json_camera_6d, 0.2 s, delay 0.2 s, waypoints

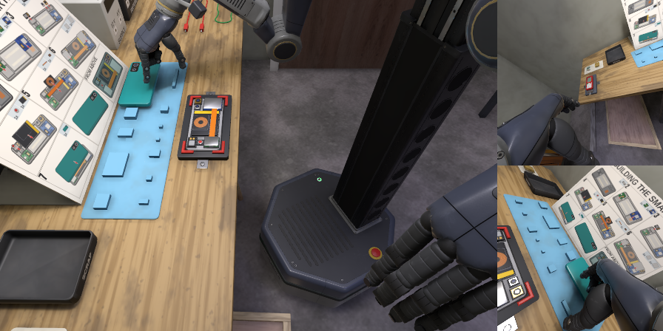R -207 -229 804, 5 57 82, -87 43 -25, 55, tips 15 -2 124, 15 92 127, 6 43 74, -10 40 66, -21 39 60. L 169 84 313, 1 59 81, 89 -37 26, 96, tips 15 12 123, 21 -106 124, 4 -106 125, -13 -107 122, -28 -104 102. Base. Camera 1420, -1 -59 -81
{"right": {"position": [-0.207, -0.229, 0.804], "rotation": [0.489, 0.700, -0.520, -0.871, 0.425, -0.247], "gripper": 0.055, "thumb": [0.015, -0.002, 0.124], "index": [0.015, 0.092, 0.127], "middle": [0.006, 0.043, 0.074], "ring": [-0.010, 0.040, 0.066], "little": [-0.021, 0.039, 0.060]}, "left": {"position": [0.169, 0.084, 0.313], "rotation": [-0.450, -0.719, 0.530, 0.893, -0.367, 0.259], "gripper": 0.096, "thumb": [0.015, 0.012, 0.123], "index": [0.021, -0.106, 0.124], "middle": [0.004, -0.106, 0.125], "ring": [-0.013, -0.107, 0.122], "little": [-0.028, -0.104, 0.102]}, "base": [0.000, 0.000, 0.000]}

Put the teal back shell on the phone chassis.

{"right": {"position": [-0.263, -0.243, 0.817], "rotation": [0.031, 0.808, -0.589, -0.999, 0.030, -0.011], "gripper": 0.055, "thumb": [0.015, -0.002, 0.124], "index": [0.015, 0.097, 0.125], "middle": [0.006, 0.043, 0.074], "ring": [-0.010, 0.040, 0.066], "little": [-0.022, 0.039, 0.059]}, "left": {"position": [0.169, 0.085, 0.313], "rotation": [-0.449, -0.719, 0.531, 0.893, -0.367, 0.259], "gripper": 0.096, "thumb": [0.015, 0.012, 0.123], "index": [0.021, -0.106, 0.124], "middle": [0.004, -0.106, 0.125], "ring": [-0.013, -0.107, 0.122], "little": [-0.028, -0.104, 0.102]}, "base": [0.000, 0.000, 0.001]}
